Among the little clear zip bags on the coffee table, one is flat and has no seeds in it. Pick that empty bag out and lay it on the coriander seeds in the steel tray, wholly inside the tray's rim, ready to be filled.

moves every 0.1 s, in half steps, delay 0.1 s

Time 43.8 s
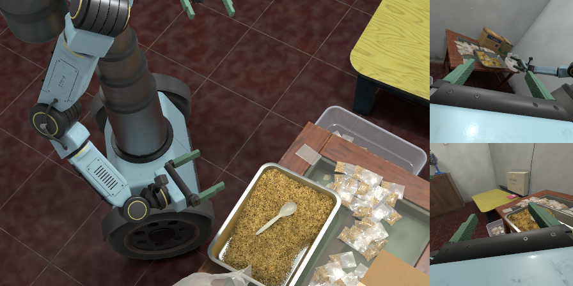C557 R476885485585507552553493415110e391828491 L480859589533507406412466467110e401822670

hold
R512502508497500503500
R534506518495498509500
R560512532491496516500
R580520541485496523490
R590526549482494526500
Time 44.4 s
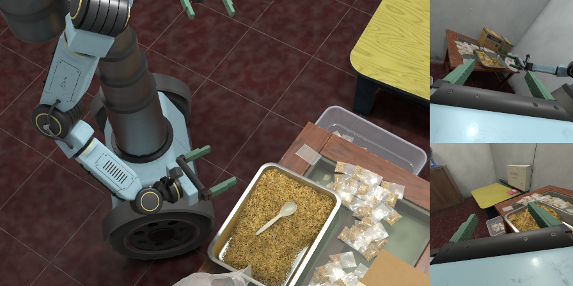C557 R485887490583517553555494417103e392828491 L480859589533507406412466467110e401822670

R592530549484494529491
R591536547484496529500
R591540547482496528491
R589542546482494528500
R587544546484494529491
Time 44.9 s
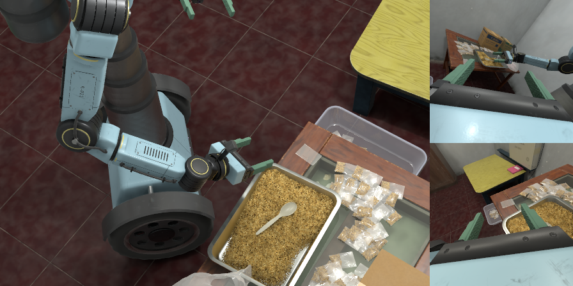C557 R510896504572545552561495421082e404833485 L480859589533507406412466467110e401822670

R585548543484496529500
R582552542482496526500
R582556542482496528500
R578558541484496529500
R569552536485496525500
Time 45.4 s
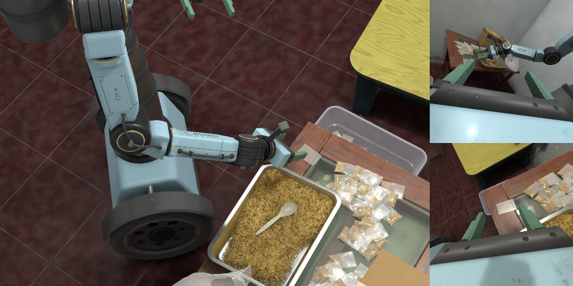C557 R532910516556569546565498424073e432837485 L480858589533507406412466467110e401822670

R552542529488496520500
R531524517492498512500
R511510505
R500502500499500502500
R500500500
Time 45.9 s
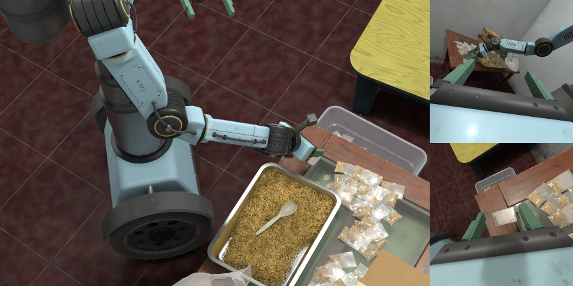C557 R542918521546579542567500426073e453835493 L480859589533507406412466467110e401822670

hold
hold
R500504500e499506502 L500506500
R500518500e499520502 L500520500e500520500
R499534502e499534502 L500532500e500534500
R500540500e498540499 L500538500e499540502
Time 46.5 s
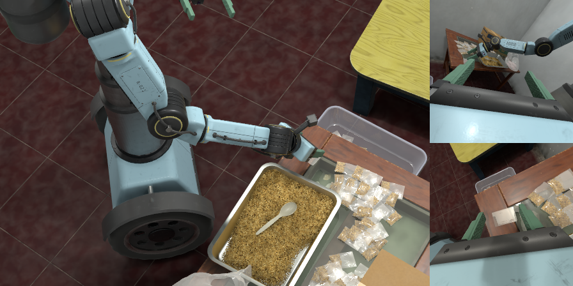C557 R542919521546579542567500426073e454837493 L480861589533507406412466467110e401824670

R500530500e498534499 L500530500e499532502
R500516500e498518499 L500516500e499518502
hold
hold
R500500500500500500497
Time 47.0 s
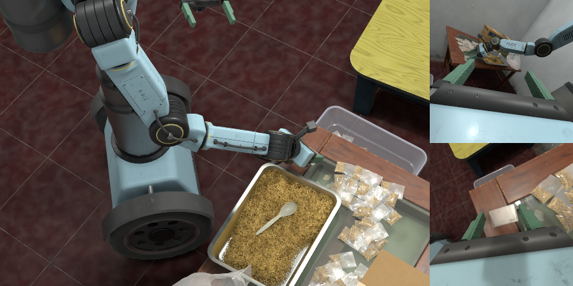C557 R542926521546579542567500426073e453844493 L480867589533507406412466467110e401831670

R500502500
R502502501500500500497
R503502503
R503502503500500500497
R501504502
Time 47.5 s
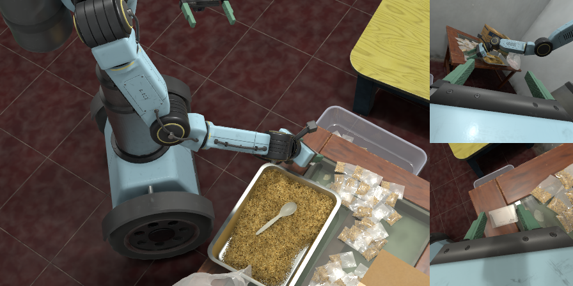C557 R543926521546579542567500426067e454843494 L480867589533507406412466467110e401830670

R501504502500500500497
R501504502
R501502502500500500497
R503502503
R503502503498500499497
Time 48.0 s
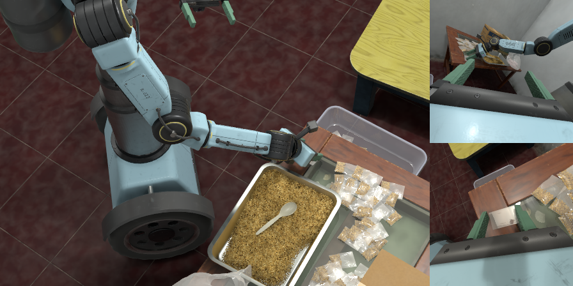C557 R543927522546579542567500426058e455843495 L480867589533507406412466467110e401830670

R504502501
R502502501500500500497
R501502502
R503504503500500500497
hold
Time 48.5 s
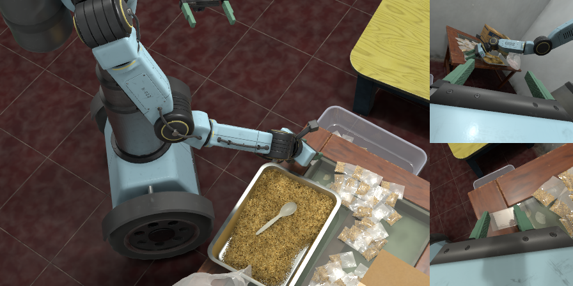C557 R544928523546579541567500426052e456843495 L480867589533507406412466467110e401830670

R501502502500500500497
R501504504
R503504503500500500497
hold
R500502500500500500497
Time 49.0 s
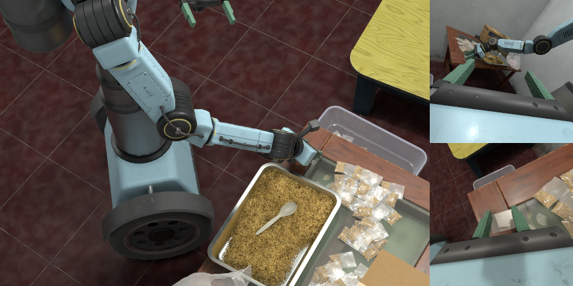C557 R544929524546579541567500426043e458842496 L480867589533507406412466467110e401830670

hold
R500502500500500500497
R502502501
R500504500500500500497
R500500500
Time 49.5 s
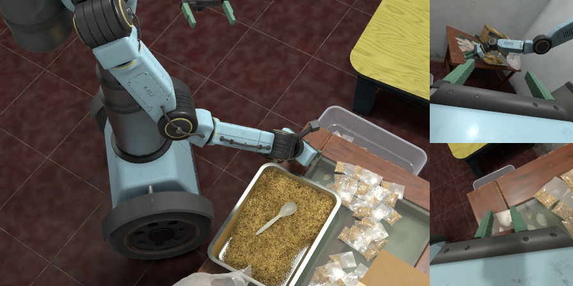C557 R545929524546579541567500426037e459842496 L480867589533507406412466467110e401830670

R498500499500500500497
hold
R500500500500500500497
hold
hold
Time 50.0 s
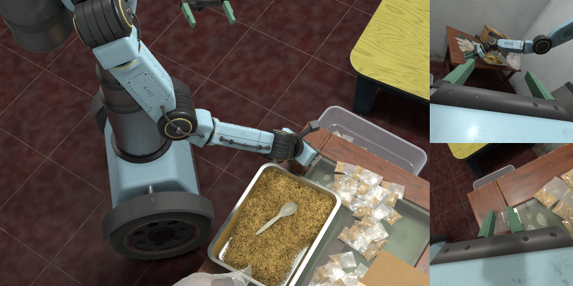C557 R544929524546579541567500426028e458842496 L480867589533507406412466467110e401831670

R500500500500500500497
hold
R500500500500500500497
hold
R500500500499500502497
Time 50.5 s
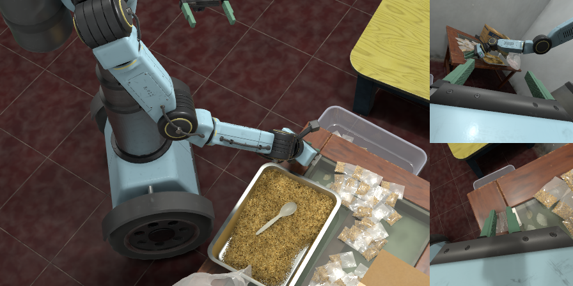C557 R544929524546579542567500426022e458842496 L480867589533507406412466467110e401831670

hold
R500500500500500500497
hold
R500500500500500500497
hold
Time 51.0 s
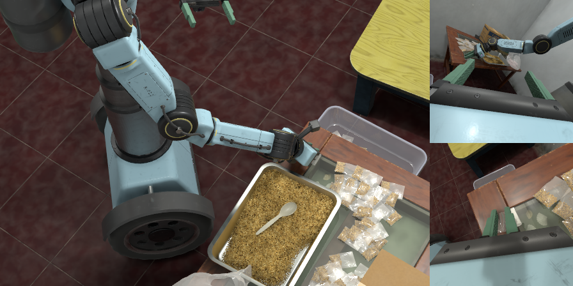C557 R544929524545579541567500426016e459842496 L480867589533507406412466467110e401830670

R500500500500500500497
hold
R500500500500500500497
hold
R500500500500500500497
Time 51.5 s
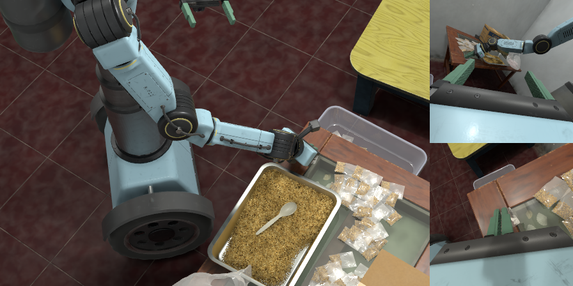C557 R544929524545579541567500426004e459842496 L480867589533507406412466467110e401830670

hold
hold
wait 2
R500500500500500500508
hold
hold
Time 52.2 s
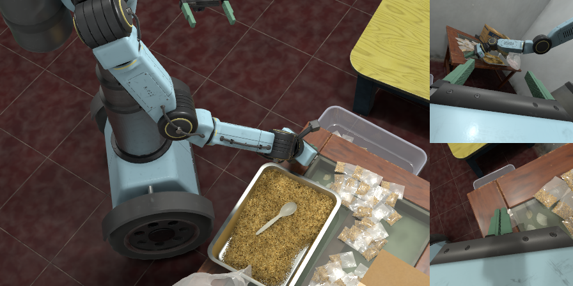C557 R544929524545579541567500426002e459842496 L480867589533507406412466467110e401830670

hold
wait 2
R500492500
R499480498
R495464495
R494448492
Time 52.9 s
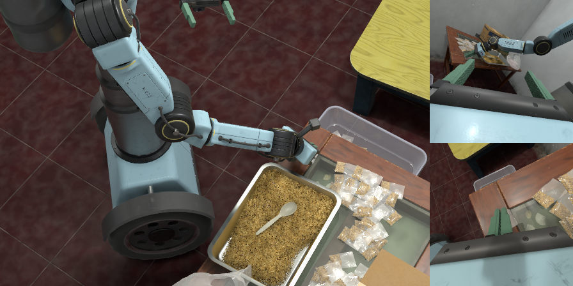C557 R544926523545579541567500426002e457843496 L480867589533507406412466467110e401830670

R490432485500502500500
R482426476500506500500
R466440457500512500500
R453458439500516500500
R446478428501516498500
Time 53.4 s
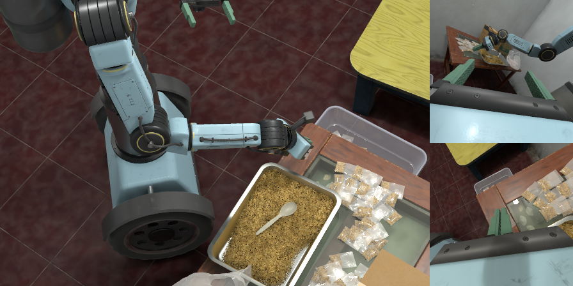C557 R538909516548579538562500422002e442845489 L480867589533507406412466467110e401831670

R442494425501516498500
R441506423500518500500e433490466
R442514425500516500500
R448528435500514500500
R457538446500512500500
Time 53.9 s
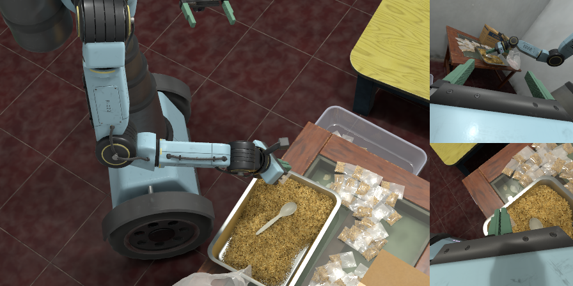C557 R523909495554579530550500413002e424844480 L480867589533507406412466467110e401830670

R470538460
R480534474
R493530488
R504526501
R509520505
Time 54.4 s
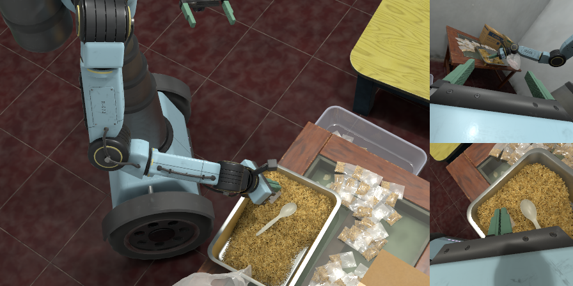C557 R518919488555579528546500411002e420842478 L480867589533507406412466467110e401830670

R505516504
R504512501
R503510503
hold
hold
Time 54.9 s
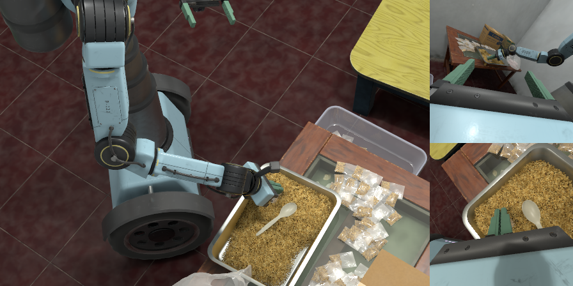C557 R519922489555579528546500411002e424843479 L480867589533507406412466467110e401830670

hold
hold
hold
hold
hold
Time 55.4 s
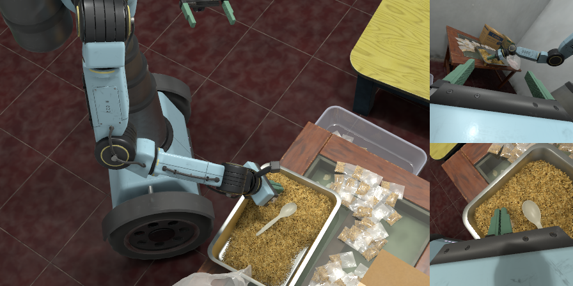C557 R519922489555579528546500411002e424843479 L480867589533507406412466467110e401830670

hold
hold
hold
hold
hold
